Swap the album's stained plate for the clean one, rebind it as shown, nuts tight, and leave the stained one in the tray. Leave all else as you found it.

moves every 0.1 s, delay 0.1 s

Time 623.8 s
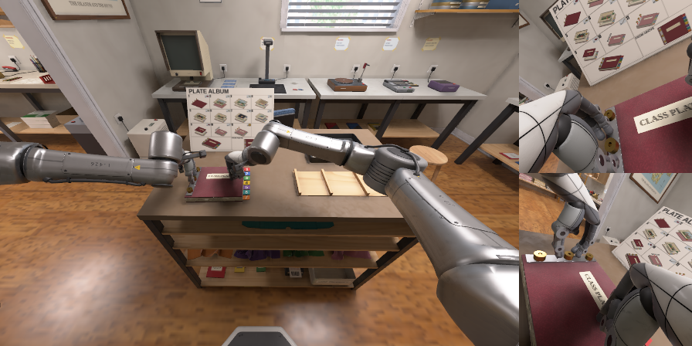C542 R473619378482598500436488576000t522547587i519551634m507547580r489544572e582571334 L434617377501600499542499409028t515472634i525428635m507427635r489457571e369543304 E500542

Ri498508502 L502501500500438501500t501496500i500505500m500505500
Ri498509502 L502500500499438502500i500505500m500505500e547501537
Ri498510502 L502500499499449502500t501496500i500505500m500505500e542489529
Ri498511502 L502498500500472503500t500501500i500505500m500505500
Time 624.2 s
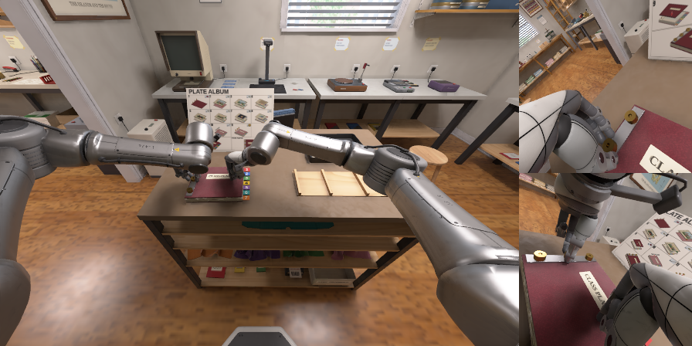C542 R473619378482598500436488576000t522547587i519551634m507547580r489544572e582570334 L434617377502600500596498473019t515468634i525434635m507433635r489457571e385545319 E500542

Ri497512503 Li500499500m500505500
Lt500498500i500501500m500501500
Lt501493499i500503499m500502499r500500499
L501500500500511500500t501492498r500500497
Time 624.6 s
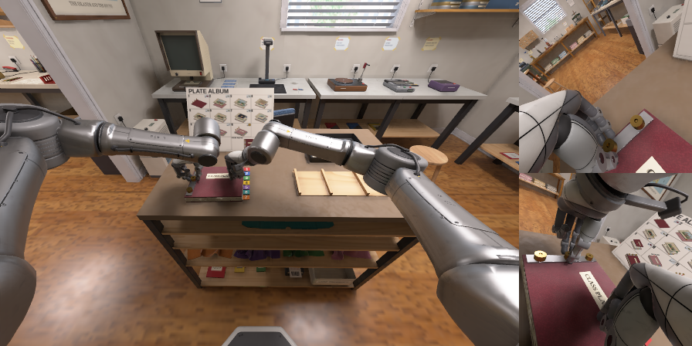C542 R473619378482598500436488576000t522548587i518552635m507547580r489544572e582571334 L434616377500600500599500487016t515468634i525435636m507436636r489457571e391542323 E500542

L501499500500533500500t500494499m499503498
L500499500500551500500t500494499r500500497e469491477
L500499500500559500500t500494499i499504499m500504498r500500497
L500499499500560499500t500493498r500500497
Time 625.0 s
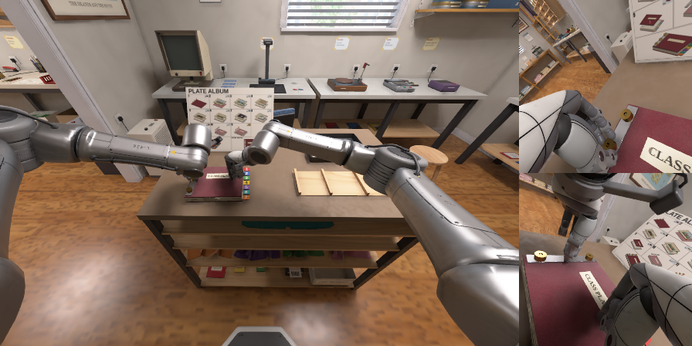C542 R473618378481598500436488576000t522548587i518553635m507547580r489544572e582571334 L434616377499600500580500441013t516466634i526437635m506437635r489457568e384540318 E500542

Ri498510502 L500499499500560499500t500491497i499504498m500504498r500500497e460496461
L500499499501560499500t500491497i499505498m500505498r500499497
L500499499501559498500t500491497r500499497e471490464
Ri497512502 L500499500501556498500t500491497r500499497
